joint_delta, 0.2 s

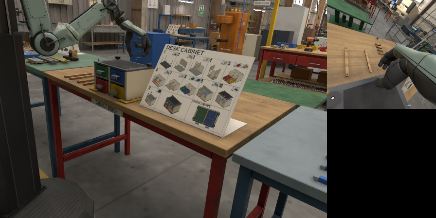R joints -53 2 125 -18 -90 25, 409 351 1057, 5 4 -100, 92 38 6, 44, tips 19 24 149, 31 87 150, 8 88 150, -13 48 80. Torso joints 793. Base. Camera 885 -851 1233, -24 91 -34, 96 28 6

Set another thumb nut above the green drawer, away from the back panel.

R508501495499509498501t500500500i500500500r500500499 B500500500
